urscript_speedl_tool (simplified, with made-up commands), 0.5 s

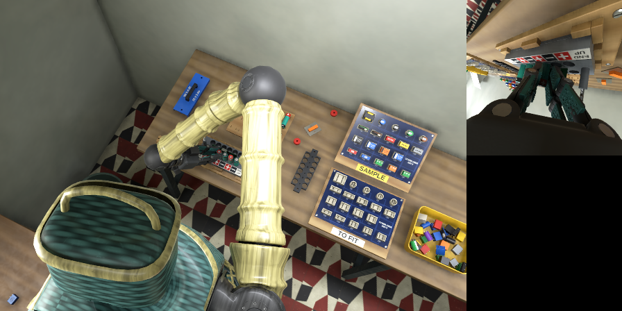R -60 1395 521, 76 60 27, -33 0 94, 17. Base. Camera 2269, 1 94 35, 100 -1 0

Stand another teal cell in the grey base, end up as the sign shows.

speedl(in_tool([-0.004, 0.000, -0.008, 0.00, 0.01, 0.00]), a=5)
rq_move(182)
set_base([0.000, 0.000, 0.000])
